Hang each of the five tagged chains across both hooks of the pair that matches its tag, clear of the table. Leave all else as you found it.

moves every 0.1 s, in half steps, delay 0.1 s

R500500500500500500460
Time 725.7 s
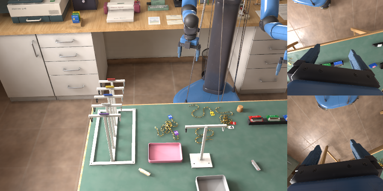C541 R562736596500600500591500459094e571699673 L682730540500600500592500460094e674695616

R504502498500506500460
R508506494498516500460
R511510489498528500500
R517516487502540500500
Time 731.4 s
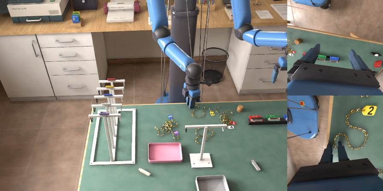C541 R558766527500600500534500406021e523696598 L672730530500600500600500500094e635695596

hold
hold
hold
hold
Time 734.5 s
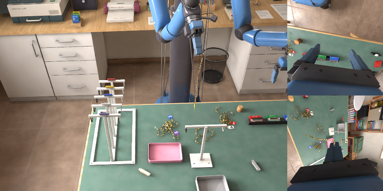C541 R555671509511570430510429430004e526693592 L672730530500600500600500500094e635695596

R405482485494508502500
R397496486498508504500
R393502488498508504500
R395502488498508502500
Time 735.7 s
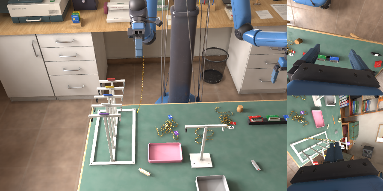C541 R489669501500565424501424435004e501695592 L672730530500600500600500500094e635695596

R456500495498502498500
R466500496498502498500
R474500498
R482498497498500500500
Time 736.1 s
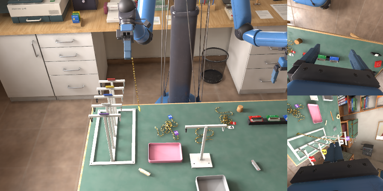C541 R481669500500564423499423436004e498694592 L672730530500600500600500500094e635695596

R492498498
hold
hold
hold
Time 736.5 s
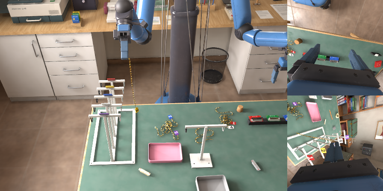C541 R480669500500563422500422437004e498694592 L672730530500600500600500500094e635695596

hold
hold
hold
hold
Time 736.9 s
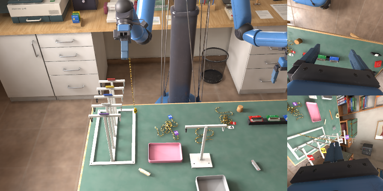C541 R480669500500563422500422437004e498694592 L672730530500600500600500500094e635695596

hold
hold
hold
hold
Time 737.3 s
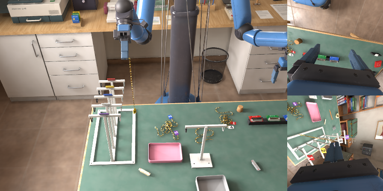C541 R480669500500563422500422437004e498694592 L672730530500600500600500500094e635695596

hold
hold
hold
hold
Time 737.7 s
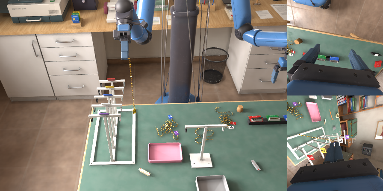C541 R480669500500563422500422437004e498694592 L672730530500600500600500500094e635695596

hold
hold
hold
hold
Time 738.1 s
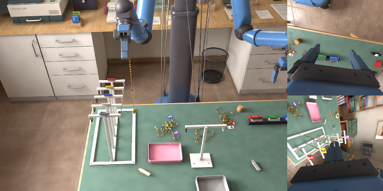C541 R480669500500563422500422437004e498694592 L672730530500600500600500500094e635695596

hold
R488500501
R472502498
R456504497500498500500
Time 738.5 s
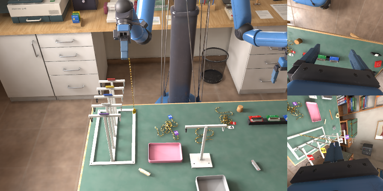C541 R477669499500563422500422437004e496694592 L672730530500600500600500500094e635695596

R442506499
R434510500
R432512500502498498500
R432520500506496496500
